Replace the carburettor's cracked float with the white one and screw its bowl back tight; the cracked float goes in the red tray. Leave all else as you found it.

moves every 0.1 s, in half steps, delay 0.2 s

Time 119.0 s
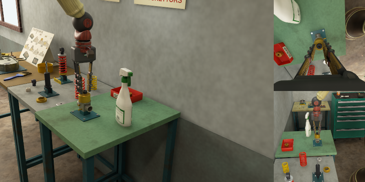C521 R449602512500600500422500438028e394454468

R499496498500390498500
R499496498500392500500
R499496498500402500500
R500496498502420500500
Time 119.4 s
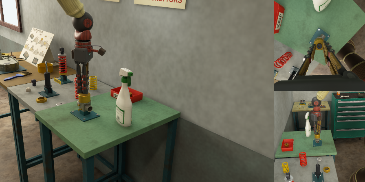C521 R449602513500600500493500400028e394454468

R500496498502452500500
hold
hold
R499496498500500500484
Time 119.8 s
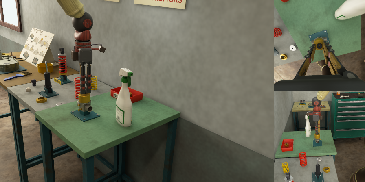C521 R449602513500600500549500413028e394454467

hold
hold
hold
hold
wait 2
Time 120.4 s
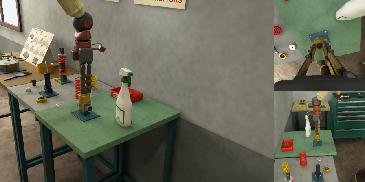C521 R449602513500600500550500413022e394454467

hold
hold
R500498498500500500490
hold
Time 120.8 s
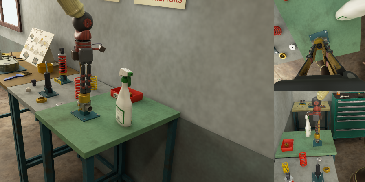C521 R449602513500600500550500413019e394454467

hold
hold
hold
hold
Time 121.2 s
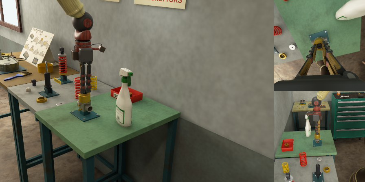C521 R449602513500600500550500413019e394454467

R500498498500532500500
R501498496500568500500
R501498496500592500500
R501498496500604500500
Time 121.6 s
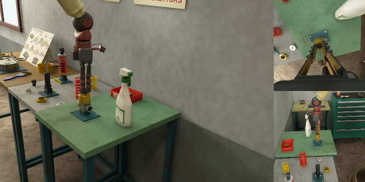C521 R449602513500600500542500409019e394454468

R501498496500610500500
R499498496500612500500
R499498496500612500500
R499498496500612500500
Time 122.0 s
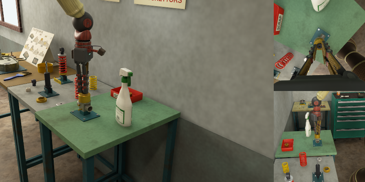C521 R449602513500600500469500405019e394454467

R499498496500610500500
R499498496500610500500
R499498496500612500500
R499498496500612500500
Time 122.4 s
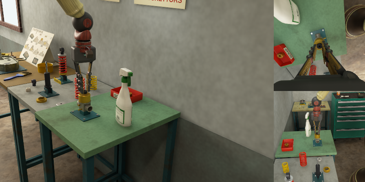C521 R449602513500600500409500458019e394454467

R499498498500612500500
R499498498500612500500
R499498498500612500500
R499498498500612500500
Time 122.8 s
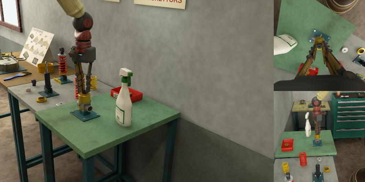C521 R449602513500600500408500539019e394454467

R499498498500610500500
R499498498502610500500
R499498498502612500500
R499498498500612500500
